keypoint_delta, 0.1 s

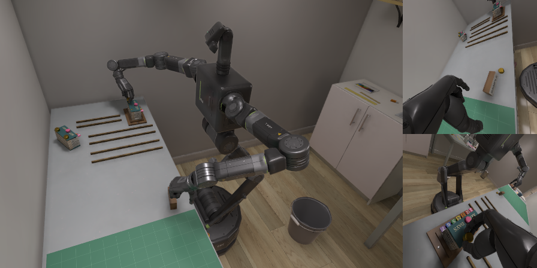R -420 880 1502, 0 100 -1, 74 -1 -67, 17, tips 15 30 124, 24 60 125, 6 63 125, -10 43 56, -22 42 51. L -28 844 684, 0 100 0, 89 0 -46, 52, tips 15 -1 124, 15 -93 125, 6 -44 74, -9 -40 66, -21 -39 60. Base. Camera 1811, 4 61 80, 100 -6 0

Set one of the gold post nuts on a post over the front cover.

R500505500511500491489500511t502512497i499495498m500493497r500500500l500500500 L500500500504500498496500502t500500500i500500500m500500500r500500500l500500500 B500500500
